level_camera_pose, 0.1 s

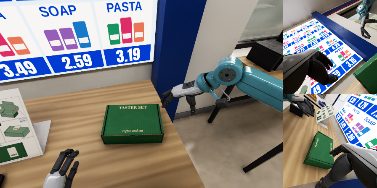R 144 418 351, 0 100 0, -93 0 37, 96, tips 15 -12 123, 21 103 125, 4 106 125. L -216 462 172, 7 42 90, -3 91 -42, 29, tips 15 -25 125, 21 -69 125, 4 -69 125. Base. Head -13 44. Camera 612, 0 69 72, 100 0 0
R536604338500600500407500537096t500500500i500500500m500500500 L446616293507542590497591458029t500500500i500500500m500500500 B500500500 E500500

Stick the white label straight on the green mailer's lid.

Rt500499500i500503499 Li500500499 B499501501
